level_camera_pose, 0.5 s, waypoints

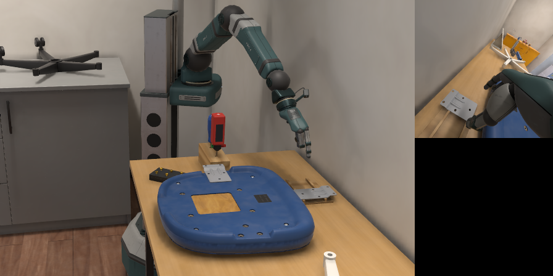R 327 622 1634, 24 97 3, 16 -1 -99, 53, tips 15 0 124, 15 93 125, 6 43 74. Base. Camera 787, 1 34 94, 100 -3 0
R582656659524597503516499401053t500500500i500500500m500500500 B500500500

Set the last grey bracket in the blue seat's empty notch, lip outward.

R592671653525597503519498402053
